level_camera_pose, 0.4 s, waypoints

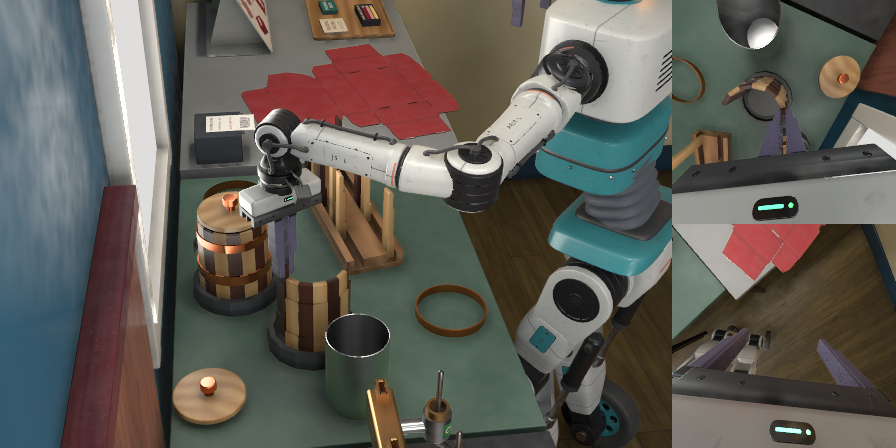R 462 809 2024, 0 100 0, 62 0 78, 128. L -87 940 1213, 0 100 0, -82 0 -57, 7. Base. Camera 1130, 0 57 82, 100 0 0
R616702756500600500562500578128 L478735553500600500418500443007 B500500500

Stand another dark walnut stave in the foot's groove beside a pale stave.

L479740553500600500418500443000
